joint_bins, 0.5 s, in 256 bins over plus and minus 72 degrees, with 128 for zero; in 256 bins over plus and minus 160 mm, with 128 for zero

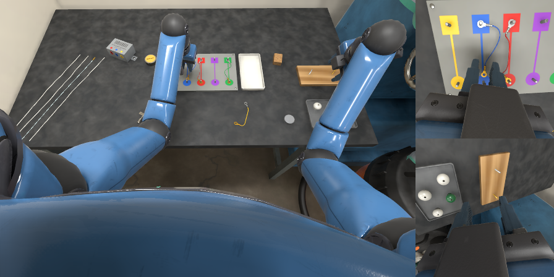R joints 11 31 108 0 -111 -120, 628 -321 166, 45 -9 -89, 85 34 40, 50. L joints -2 31 88 0 -104 0, 652 196 58, 27 -1 -96, -3 -100 0, 22. Torso joints 560. Camera 88 10 682, 39 7 -92, 17 -98 0

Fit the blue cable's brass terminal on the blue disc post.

128 128 128 128 128 128 137 127 127 130 125 127 137 60 128
